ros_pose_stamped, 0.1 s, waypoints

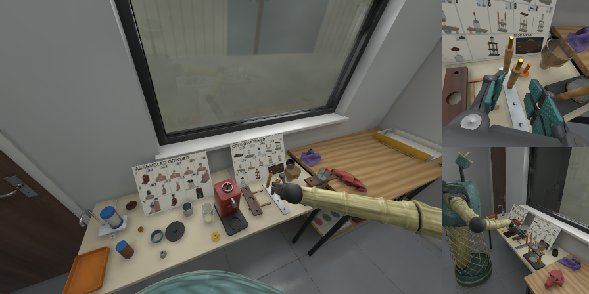R 751 -139 140, 70 8 -71, 12 -99 0, 48. Base. Camera 134 24 840, 76 23 -60, 29 -96 0
pose: {position: {x: 0.7509, y: -0.1394, z: 0.1396}, orientation: {x: -0.923, y: -0.055, z: -0.380, w: 0.023}}
gripper: {position: 0.0479}
base: {forward: 0.0000, left: 0.0000, turn_left: 0.000}

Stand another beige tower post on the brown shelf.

pose: {position: {x: 0.7534, y: -0.1348, z: 0.1295}, orientation: {x: -0.922, y: -0.056, z: -0.382, w: 0.025}}
base: {forward: 0.0001, left: 0.0000, turn_left: -0.001}
